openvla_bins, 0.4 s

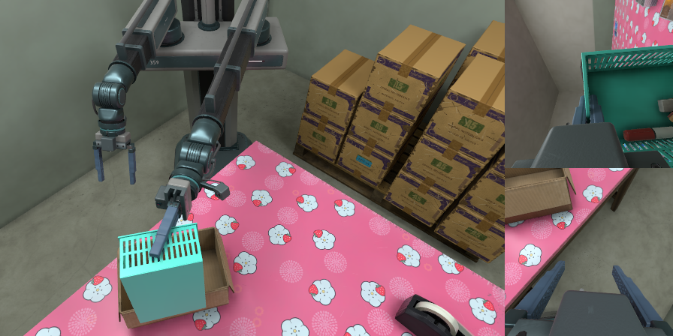R -389 30 960, -8 92 39, -100 -9 1, 80. L -164 145 578, -17 71 -69, -7 69 72, 4. Camera 916, 5 -65 -76

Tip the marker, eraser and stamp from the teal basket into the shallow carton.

128 128 128 128 128 128 255 106 111 129 111 149 114 0
